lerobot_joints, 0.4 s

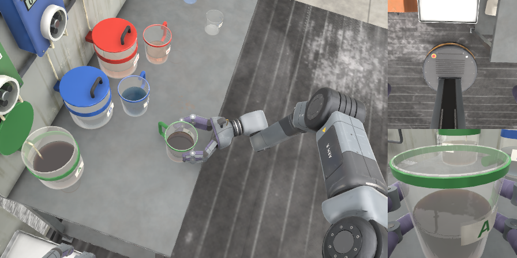R joints 26 75 -105 67 56 77 104, 458 -569 72, 82 55 -14, 56 -83 0, 94, tips 22 -57 176, 22 56 176, -22 53 176, -22 -54 176. L joints 96 30 -83 94 -84 100 -25, 535 -12 460, 0 0 -100, 0 -100 0, 151, tips 22 88 176, 22 -88 176, -22 -88 176, -22 88 176. Torso joints 851. Camera 368 -57 1173, 6 -46 -88, -95 -31 10
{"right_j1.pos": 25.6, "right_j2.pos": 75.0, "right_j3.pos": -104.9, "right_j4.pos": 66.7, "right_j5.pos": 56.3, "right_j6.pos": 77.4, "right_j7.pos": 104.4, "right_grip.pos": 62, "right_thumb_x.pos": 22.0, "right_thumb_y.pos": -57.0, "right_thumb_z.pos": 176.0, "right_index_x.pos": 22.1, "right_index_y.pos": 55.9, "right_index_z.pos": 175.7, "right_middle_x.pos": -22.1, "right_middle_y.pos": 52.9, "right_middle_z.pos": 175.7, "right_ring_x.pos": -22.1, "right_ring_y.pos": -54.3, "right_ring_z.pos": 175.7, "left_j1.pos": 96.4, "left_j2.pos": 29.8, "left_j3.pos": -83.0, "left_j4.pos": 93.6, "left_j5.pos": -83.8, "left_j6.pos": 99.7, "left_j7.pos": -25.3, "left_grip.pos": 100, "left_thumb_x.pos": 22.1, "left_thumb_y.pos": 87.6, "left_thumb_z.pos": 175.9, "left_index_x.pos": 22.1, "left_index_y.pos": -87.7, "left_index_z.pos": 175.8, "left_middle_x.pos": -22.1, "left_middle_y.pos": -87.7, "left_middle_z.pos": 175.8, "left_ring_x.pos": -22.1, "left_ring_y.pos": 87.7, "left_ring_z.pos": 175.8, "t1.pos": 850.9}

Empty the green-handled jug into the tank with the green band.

{"right_j1.pos": 28.6, "right_j2.pos": 85.5, "right_j3.pos": -101.8, "right_j4.pos": 80.5, "right_j5.pos": 53.6, "right_j6.pos": 70.9, "right_j7.pos": 104.4, "right_grip.pos": 52, "right_thumb_x.pos": 22.1, "right_thumb_y.pos": -29.0, "right_thumb_z.pos": 172.7, "right_index_x.pos": 22.1, "right_index_y.pos": 13.7, "right_index_z.pos": 168.7, "right_middle_x.pos": -22.1, "right_middle_y.pos": 12.6, "right_middle_z.pos": 167.8, "right_ring_x.pos": -22.1, "right_ring_y.pos": -13.2, "right_ring_z.pos": 167.7, "left_j1.pos": 96.3, "left_j2.pos": 29.9, "left_j3.pos": -83.0, "left_j4.pos": 93.7, "left_j5.pos": -83.7, "left_j6.pos": 99.7, "left_j7.pos": -25.2, "left_grip.pos": 100, "left_thumb_x.pos": 22.1, "left_thumb_y.pos": 87.6, "left_thumb_z.pos": 175.9, "left_index_x.pos": 22.1, "left_index_y.pos": -87.7, "left_index_z.pos": 175.8, "left_middle_x.pos": -22.1, "left_middle_y.pos": -87.7, "left_middle_z.pos": 175.8, "left_ring_x.pos": -22.1, "left_ring_y.pos": 87.7, "left_ring_z.pos": 175.8, "t1.pos": 851.1}
